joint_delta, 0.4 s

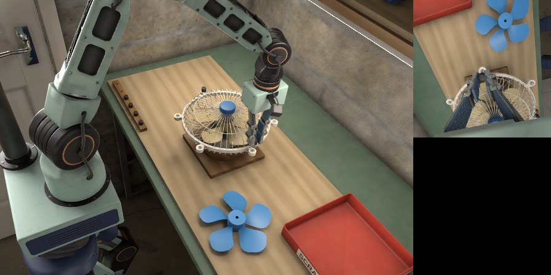R joints -18 26 -31 105 16 53 70, 498 -50 196, 0 0 -100, -100 0 0, 14. Torso joints 393. Base. Camera 7 -619 913, 36 61 -70, 88 -47 5

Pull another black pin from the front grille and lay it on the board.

R425433501521456534564486 B500500500
